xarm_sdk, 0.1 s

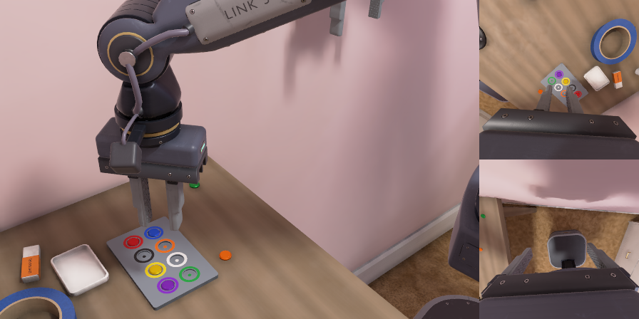R 441 64 989, 0 0 -100, 0 -100 0, 110. L 374 566 889, 0 0 -100, 84 54 0, 27. Camera -20 843 1299, 57 -60 -57, -72 -69 1
right.set_servo_cartesian([441.4, 63.6, 989.3, 179.9, 0.2, 0.0])
right.set_gripper_position(850)
left.set_servo_cartesian([374.0, 565.9, 888.9, -179.9, 0.0, 122.9])
left.set_gripper_position(209)

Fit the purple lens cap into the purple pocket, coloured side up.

finish()
